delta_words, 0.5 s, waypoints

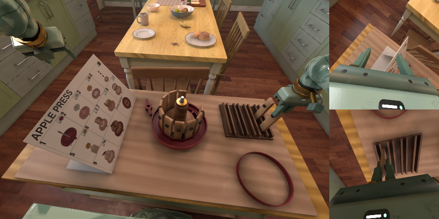R 454 438 326, 0 100 0, -100 0 4, 11. L -365 264 442, -18 82 54, 95 -1 32, 72. Base. Head 7 52. Camera 598, 0 78 62, 100 0 0

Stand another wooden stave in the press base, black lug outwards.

R left 28 up 70 away 18 cw 12 close 11 L right 0 tipaway 0 B500500500
